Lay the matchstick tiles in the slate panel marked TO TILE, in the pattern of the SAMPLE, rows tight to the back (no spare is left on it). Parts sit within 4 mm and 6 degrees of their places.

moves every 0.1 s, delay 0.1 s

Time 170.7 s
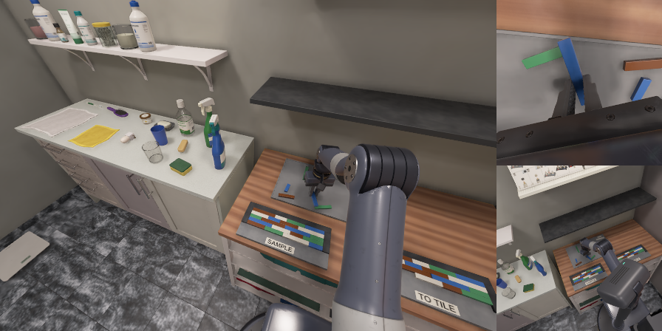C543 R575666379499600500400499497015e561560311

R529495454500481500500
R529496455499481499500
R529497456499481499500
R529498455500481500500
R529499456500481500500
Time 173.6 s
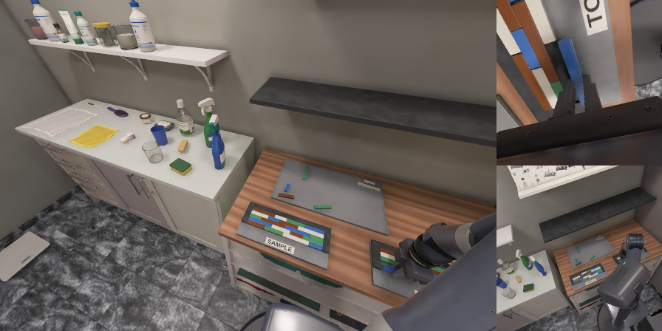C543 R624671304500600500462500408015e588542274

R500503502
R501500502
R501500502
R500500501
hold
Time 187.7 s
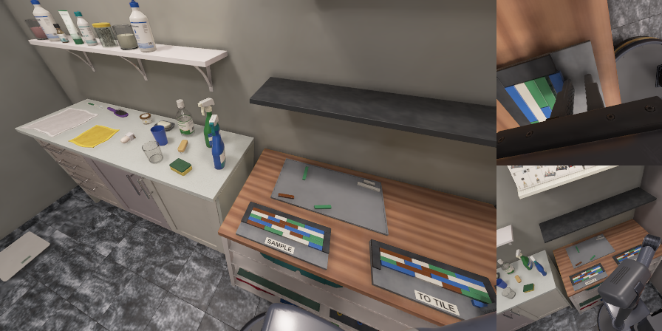C543 R677673275499600501463501407019e615558259

R497494495
R495489489
R496492491
R498497497
hold
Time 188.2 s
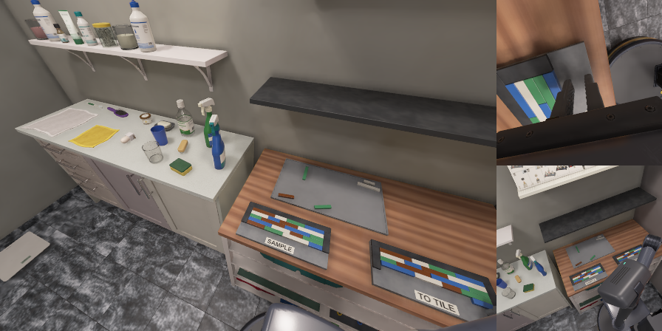C543 R676670273499600501462501407019e614556258

hold
R496496519500507501540
R491494539501515503540
R488493552502519504540
R488494553502520503540
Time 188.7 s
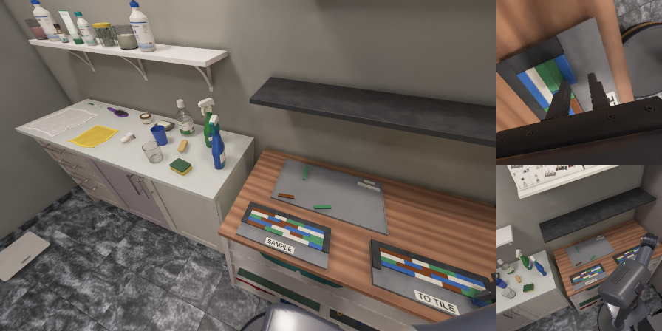C543 R673669284497600502450500414033e613556261

R488494554503521503540
R488495554503521503540
R488495554503521503540
R488496555504521503540
R488496553504521502535
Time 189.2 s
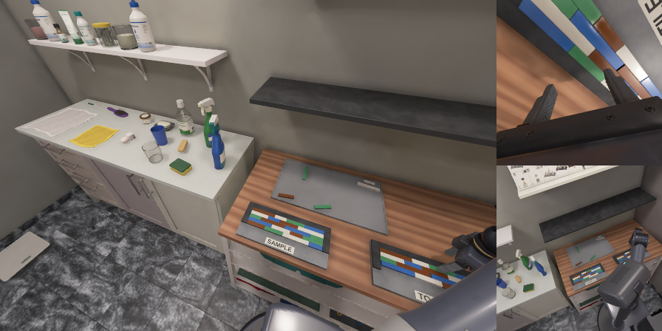C543 R667666314493599509420500440078e610559274

R488497553504521502500
R488497554504521502500
R488497555505521501500
R488498553505521501500
R488498553505521501500
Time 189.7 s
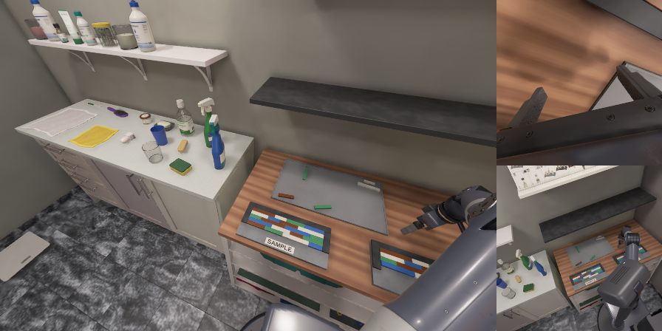C543 R660665343495598519403500475108e607563286

R488499554505521500500
R488499554505521500500
R488500554504521500500
R489500553504520499500
R488500554505521499500
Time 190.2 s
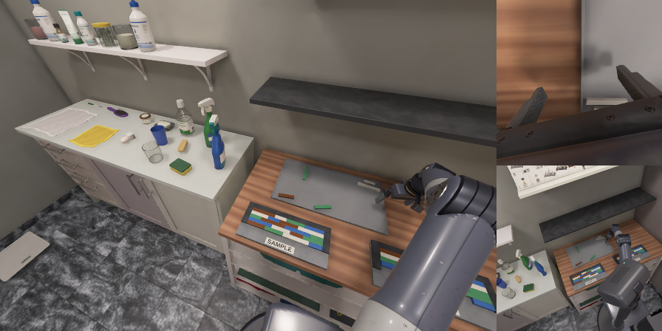C543 R654665373504596526401500515108e602571299

R488501553505521499500
R489502549504519498500
R491502541504516498500
R495501524503510499500
hold
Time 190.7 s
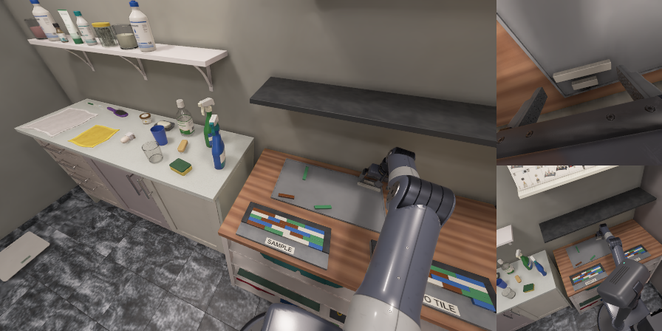C543 R648666398516594530412500547108e596584312

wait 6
R500499499
hold
hold
R500509498
R499517498
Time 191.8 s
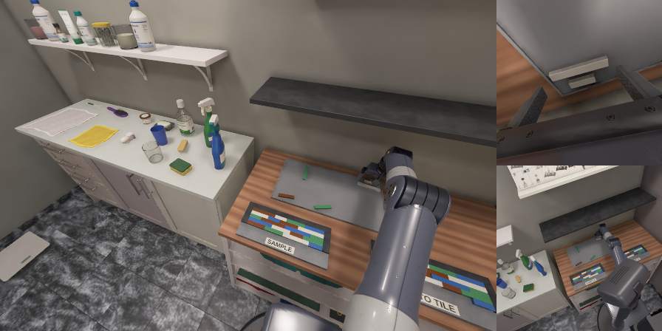C543 R648666399516594530412500548108e595586313

R499518499
R500510500
R500504499
hold
hold
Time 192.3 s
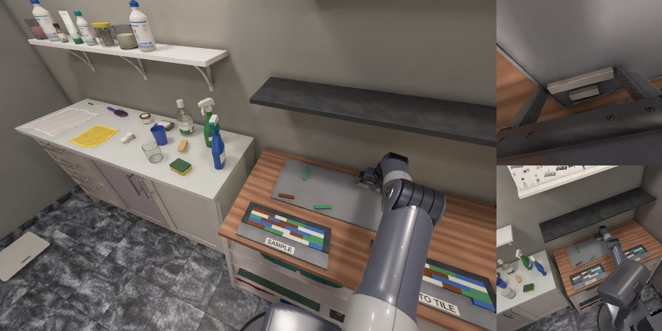C543 R648673399516594530412500548108e596589314

hold
R500499500
R501499501
hold
hold
hold
